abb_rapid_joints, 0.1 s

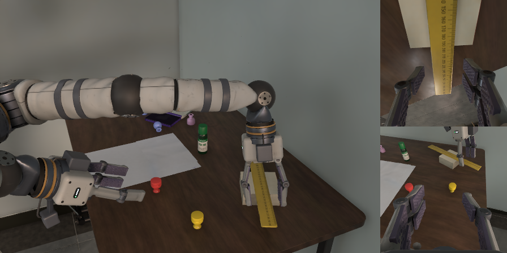R joints 130 21 84 126 46 46 -109, 384 138 167, 43 75 -50, 87 -50 0, 62. L joints 126 3 -60 34 73 -81 -105, 617 337 57, 19 -21 -96, 94 33 11, 62. Torso joints 368. Camera 704 -320 589, -33 81 -48, 93 38 -1
T_ROB_R: MoveAbsJ [129.7,21.5,84.2,126.4,46.0,46.0,-109.0], vmax, fine, tool0;
T_ROB_R: g_MoveTo 62.1;
T_ROB_L: MoveAbsJ [126.4,3.3,-59.7,33.8,73.5,-81.4,-105.4], vmax, fine, tool0;
T_ROB_L: g_MoveTo 62.4;
Set_torso [367.6];

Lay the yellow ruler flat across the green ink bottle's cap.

T_ROB_R: g_MoveTo 61.5;
T_ROB_L: MoveAbsJ [124.8,3.2,-58.9,33.9,73.7,-79.5,-105.7], vmax, fine, tool0;
T_ROB_L: g_MoveTo 61.8;
